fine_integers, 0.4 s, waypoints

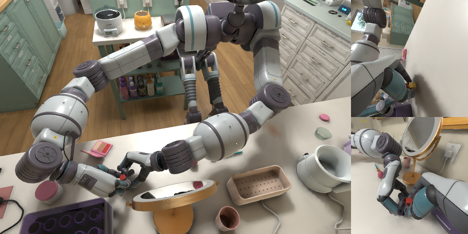R 673 -576 866, -29 36 -88, 77 64 1, 9, tips 21 37 153, 24 79 155, 9 54 93. L 669 -565 826, 37 -61 -70, 85 52 0, 8, tips 22 -37 153, 24 -78 155, 8 -54 93. Camera 932 -457 1489, -61 16 -77, 22 97 3
67327,-57586,86593,-11439,-24348,-2912,911,2143,3703,15331,2361,7889,15502,857,5419,9290,66852,-56539,82604,11736,21022,-4946,818,2177,-3743,15320,2381,-7758,15506,847,-5445,9296

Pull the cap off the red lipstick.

67330,-57597,86590,-11443,-24347,-2911,0,2143,4492,15142,2442,6949,15320,852,5431,9327,66859,-56550,82591,11733,21026,-4945,0,2364,-5729,14740,2737,-5613,14841,847,-5445,8896
